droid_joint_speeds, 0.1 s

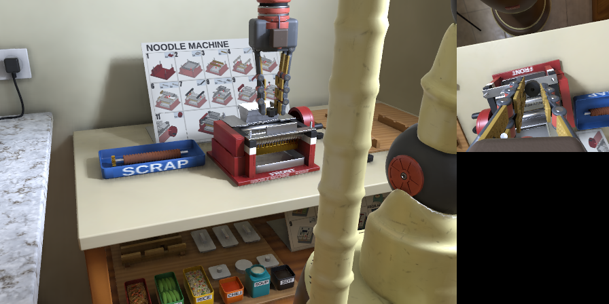R joints -8 -11 23 109 -1 60 -165, 445 56 180, -1 -2 -100, 11 99 -2, 26. Torso joints 120. Camera -359 430 432, 87 -30 -38, -32 -95 0

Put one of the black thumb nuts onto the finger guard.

[-0.17, 0.11, 0.07, -0.02, -0.01, -0.14, 0.02, 0.84, 0.000]
